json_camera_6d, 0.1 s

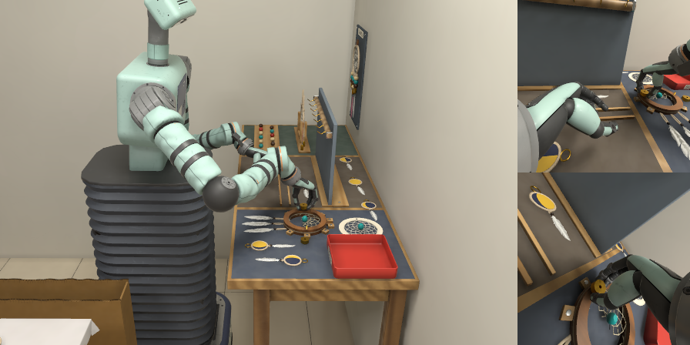R 144 106 1573, -1 91 42, 96 -11 27, 17, tips 13 23 104, 21 54 106, 5 52 105. L 29 8 1687, 18 91 -37, -97 10 -22, 15, tips 13 -20 104, 13 -58 105, 5 -36 62. Base. Camera 798, 0 -91 -42
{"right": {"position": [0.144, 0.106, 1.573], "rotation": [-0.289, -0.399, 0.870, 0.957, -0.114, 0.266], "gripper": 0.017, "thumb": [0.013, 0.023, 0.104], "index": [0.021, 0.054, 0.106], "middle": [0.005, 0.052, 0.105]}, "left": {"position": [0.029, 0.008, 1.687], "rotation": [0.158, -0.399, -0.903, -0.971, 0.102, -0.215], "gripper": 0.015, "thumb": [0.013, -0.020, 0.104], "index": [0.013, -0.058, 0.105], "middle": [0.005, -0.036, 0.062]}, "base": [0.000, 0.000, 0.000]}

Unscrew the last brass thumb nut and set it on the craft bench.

{"right": {"position": [0.143, 0.106, 1.572], "rotation": [-0.711, -0.305, 0.634, 0.703, -0.293, 0.648], "gripper": 0.002, "thumb": [0.014, 0.040, 0.099], "index": [0.019, 0.043, 0.102], "middle": [0.005, 0.045, 0.102]}, "left": {"position": [0.029, 0.008, 1.687], "rotation": [0.158, -0.399, -0.903, -0.971, 0.103, -0.215], "gripper": 0.015, "thumb": [0.013, -0.020, 0.104], "index": [0.013, -0.059, 0.105], "middle": [0.005, -0.036, 0.062]}, "base": [0.000, 0.000, 0.000]}
